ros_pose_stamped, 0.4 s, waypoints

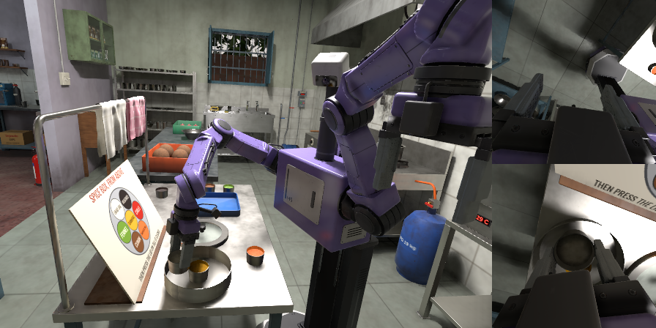R 542 8 99, 15 2 -99, 17 -98 1, 61. L 340 479 453, 0 0 -100, 0 -100 0, 94. Base. Camera 684 663 573, -43 -86 -28, -90 44 6
right_pose: {position: {x: 0.5420, y: 0.0076, z: 0.0990}, orientation: {x: -0.993, y: -0.087, z: -0.074, w: 0.002}}
right_gripper: {position: 0.0615}
left_pose: {position: {x: 0.3402, y: 0.4789, z: 0.4529}, orientation: {x: -1.000, y: 0.000, z: 0.000, w: 0.000}}
left_gripper: {position: 0.0940}
base: {forward: 0.0000, left: 0.0000, turn_left: 0.000}

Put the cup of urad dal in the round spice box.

right_pose: {position: {x: 0.5435, y: 0.0122, z: 0.0954}, orientation: {x: -0.993, y: -0.087, z: -0.076, w: 0.004}}
right_gripper: {position: 0.0585}
left_pose: {position: {x: 0.3399, y: 0.4788, z: 0.4531}, orientation: {x: -1.000, y: 0.000, z: 0.000, w: 0.000}}
